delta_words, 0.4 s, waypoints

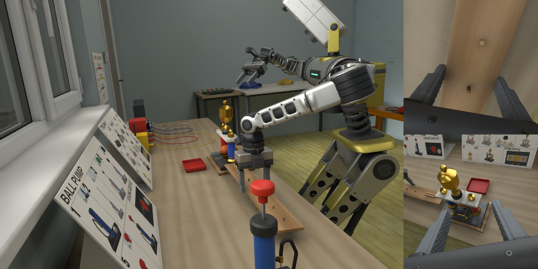R 185 128 1405, -64 55 -53, -64 0 77, 60. L 135 414 885, -1 100 1, 98 1 20, 69. Base. Camera 463, -2 25 97, 100 8 0

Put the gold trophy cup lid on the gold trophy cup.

R right 0 L left 99 down 10 near 40 tipaway 0 close 10 B500500500
